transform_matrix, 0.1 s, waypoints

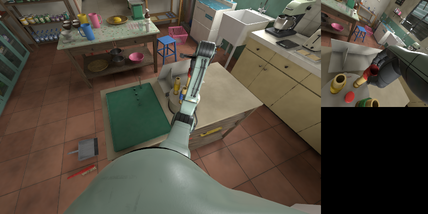R 718 -327 1086, 11 0 -99, 89 -44 10, 34, tips 21 28 149, 31 83 150, 7 80 149, -13 52 67. Base. Head -9 54. Camera 102 -12 1584, 58 -10 -81, -16 -99 0
matrix: 0.435 0.894 0.106 0.718 0.900 -0.437 -0.004 -0.327 0.043 0.097 -0.994 1.086; gripper: 0.034; thumb: 0.021 0.028 0.149; index: 0.031 0.083 0.150; middle: 0.007 0.080 0.149; ring: -0.013 0.052 0.067
base: 0.000 0.000 0.000
head: -0.164 0.942

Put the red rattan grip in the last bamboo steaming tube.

matrix: 0.437 0.897 0.075 0.721 0.899 -0.439 0.013 -0.328 0.045 0.062 -0.997 1.069; gripper: 0.019; thumb: 0.022 0.051 0.143; index: 0.029 0.069 0.147; middle: 0.007 0.072 0.146
base: 0.000 0.000 0.001
head: -0.149 0.942
